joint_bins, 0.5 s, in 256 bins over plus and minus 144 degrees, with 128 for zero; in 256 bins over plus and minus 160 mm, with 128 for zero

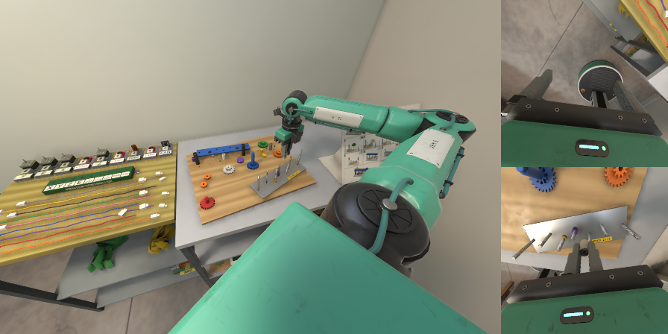R joints 91 99 -91 118 -90 90 25, 385 -551 141, 0 0 -100, -12 -99 0, 14. L joints 110 57 -95 109 104 -97 52, 534 299 267, 0 0 -100, 0 -100 0, 110. Torso joints 639. Base. Head -46 44. Camera 111 -60 584, 50 -51 -70, -72 -70 0

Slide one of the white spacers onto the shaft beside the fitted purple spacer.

129 130 126 129 127 127 127 0 128 128 128 128 128 128 128 255 128 128 128 128 128 128
